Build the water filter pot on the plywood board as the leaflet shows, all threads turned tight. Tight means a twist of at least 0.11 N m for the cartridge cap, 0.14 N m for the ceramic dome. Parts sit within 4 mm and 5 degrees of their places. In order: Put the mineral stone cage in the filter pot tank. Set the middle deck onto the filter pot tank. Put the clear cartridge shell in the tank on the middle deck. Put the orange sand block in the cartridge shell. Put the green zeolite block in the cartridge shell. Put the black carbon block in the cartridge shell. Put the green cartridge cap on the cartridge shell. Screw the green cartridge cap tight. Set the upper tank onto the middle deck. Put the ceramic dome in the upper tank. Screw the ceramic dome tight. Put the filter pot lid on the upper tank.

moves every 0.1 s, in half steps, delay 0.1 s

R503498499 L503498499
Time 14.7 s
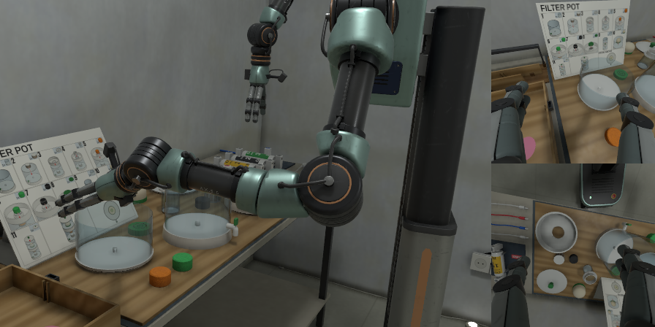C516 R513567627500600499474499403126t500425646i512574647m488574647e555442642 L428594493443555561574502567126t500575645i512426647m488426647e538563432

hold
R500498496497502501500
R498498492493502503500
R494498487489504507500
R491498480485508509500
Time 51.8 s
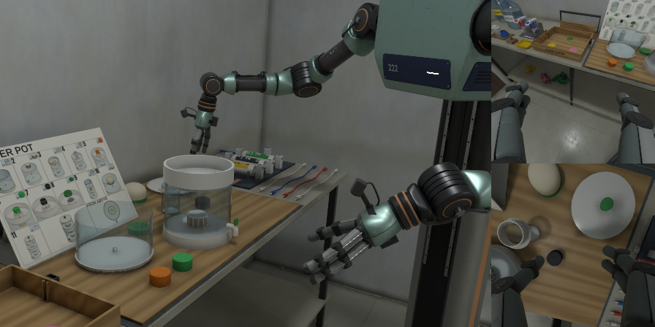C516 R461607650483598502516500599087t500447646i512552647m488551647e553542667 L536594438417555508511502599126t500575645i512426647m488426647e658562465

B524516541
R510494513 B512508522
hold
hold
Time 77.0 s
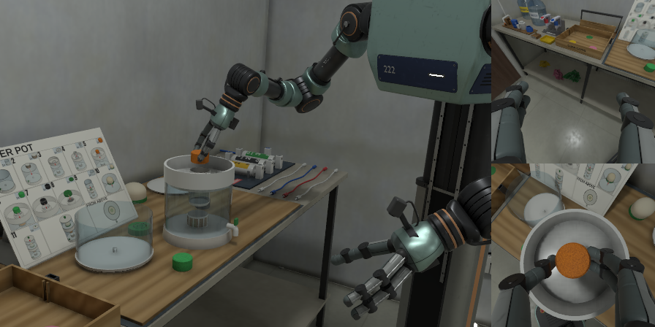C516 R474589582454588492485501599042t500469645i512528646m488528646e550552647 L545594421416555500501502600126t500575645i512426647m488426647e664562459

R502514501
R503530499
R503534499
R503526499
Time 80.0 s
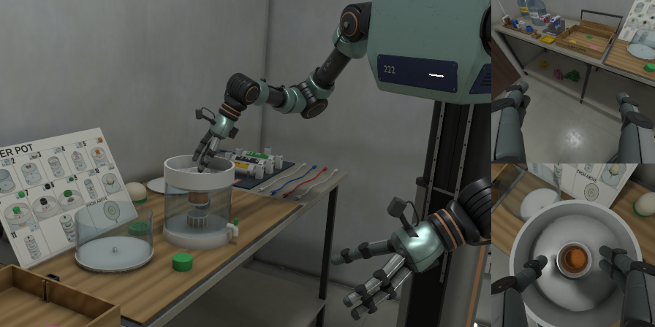C516 R474595582454589492485502599078t500452645i512546647m488547646e554556645 L545594421416555500501502600126t500575645i512426647m488426647e664563459

R500486500
R500468500
R499454483500498500500
R493452454500496500500
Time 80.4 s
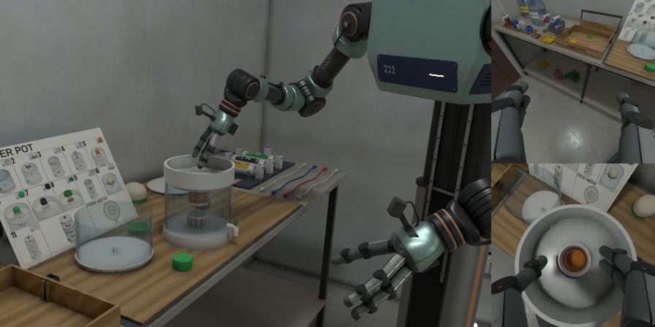C516 R474591582454589492485501599078t500452645i512546647m488547646e553555646 L545594421416555500501502600126t500575645i512426647m488426647e664563459

R489460423499494502500
R486474400500492500500
R486486388500490500500
R487494384501490498500
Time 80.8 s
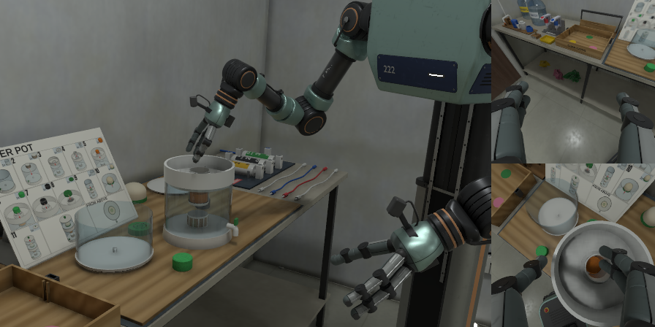C516 R471585565455589489480502598078t500452645i512546647m488547646e551566625 L545594421416555500501502600126t500575645i512426647m488426647e664563459

R488508389503490499500
R491526393503490499500
R494554407501490498500
R499578429501492498500
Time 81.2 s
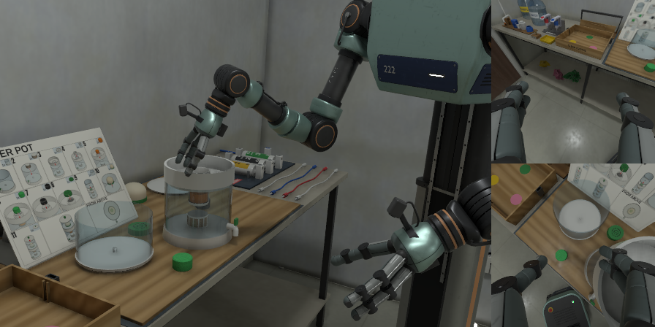C516 R468588542457589487473500596078t500452645i512546647m488547646e553571591 L545594420416555500501502600126t500575645i512426647m488426647e664562459

R502600452501492498500
R504610470501494498500
R506610483498494499500
R507608488498494499500
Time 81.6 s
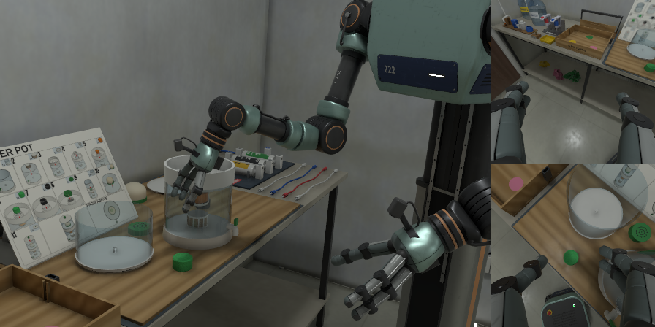C516 R468608532459590486468500595078t500452645i512546647m488547646e558571582 L545594420416555500501502600126t500575645i512426647m488426647e664562459

R506598494500494500500
R504580498500496500500
R504562500
R503546502
